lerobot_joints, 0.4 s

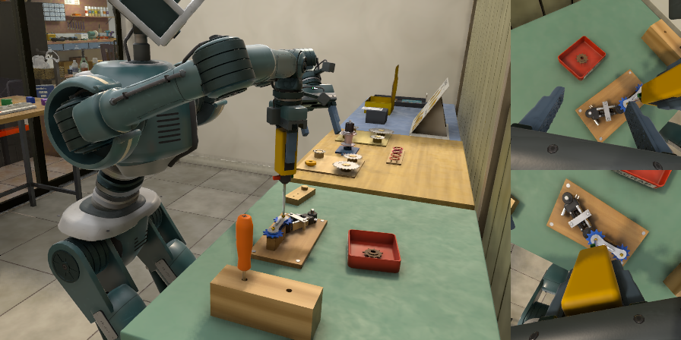R joints 113 4 -95 94 -67 85 47, 361 71 222, 0 1 -100, 66 -75 -1, 42. L joints 109 74 -90 127 103 -62 5, 418 192 261, 41 -50 -77, -77 -64 1, 80. Torso joints 348. Base. Camera 629 -897 516, -32 89 -32, 94 34 2
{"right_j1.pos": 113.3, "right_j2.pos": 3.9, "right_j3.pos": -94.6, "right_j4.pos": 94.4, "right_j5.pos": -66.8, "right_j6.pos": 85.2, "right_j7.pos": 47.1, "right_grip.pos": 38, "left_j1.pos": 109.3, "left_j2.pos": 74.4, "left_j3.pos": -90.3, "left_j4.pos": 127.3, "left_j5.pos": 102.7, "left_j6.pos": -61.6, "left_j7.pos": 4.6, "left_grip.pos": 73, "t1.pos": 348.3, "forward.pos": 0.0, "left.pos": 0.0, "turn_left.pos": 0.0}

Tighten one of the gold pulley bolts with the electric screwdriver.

{"right_j1.pos": 112.7, "right_j2.pos": 3.7, "right_j3.pos": -95.1, "right_j4.pos": 94.6, "right_j5.pos": -67.4, "right_j6.pos": 84.5, "right_j7.pos": 47.2, "right_grip.pos": 29, "left_j1.pos": 109.3, "left_j2.pos": 74.4, "left_j3.pos": -90.3, "left_j4.pos": 127.1, "left_j5.pos": 102.8, "left_j6.pos": -61.6, "left_j7.pos": 4.5, "left_grip.pos": 73, "t1.pos": 348.0, "forward.pos": -0.2, "left.pos": 0.0, "turn_left.pos": 0.0}
